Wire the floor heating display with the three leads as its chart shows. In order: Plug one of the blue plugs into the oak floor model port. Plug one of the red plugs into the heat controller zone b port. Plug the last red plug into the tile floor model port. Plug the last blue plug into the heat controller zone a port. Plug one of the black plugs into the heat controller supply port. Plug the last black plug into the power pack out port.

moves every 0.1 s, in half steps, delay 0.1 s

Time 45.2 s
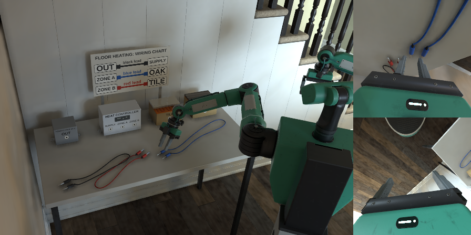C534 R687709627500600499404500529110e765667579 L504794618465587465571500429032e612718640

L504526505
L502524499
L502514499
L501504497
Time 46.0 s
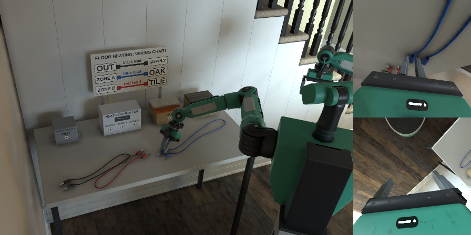C534 R687709627500600499404500529110e765667579 L505801620465587464571500430014e612723640

L501496497
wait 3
L501476497
L502450499500504500500e509466501
L507418506502520499500
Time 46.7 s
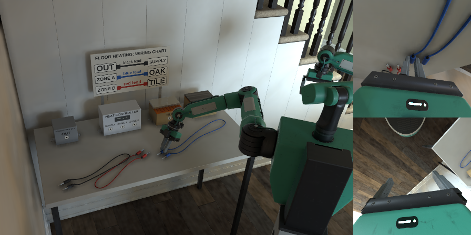C534 R687709627500600499404500529110e765667579 L505799620465587464571500430014e612722640

L513402516500540500500
L532406534501552502500
L553428553500554500500e580430474
L569454570500554500500e582446469
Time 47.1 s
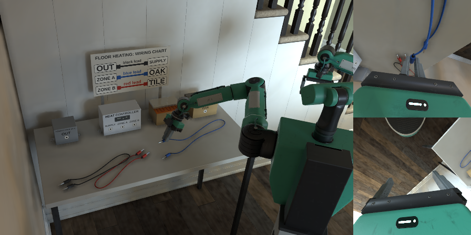C534 R687709627500600499404500529110e765667578 L508781624458587474552500415014e620707638

L578480580500554500500e579460466
L581496583500554500500e578474464
L581498583500554500500e569474464
L583500582500554500500e558472464
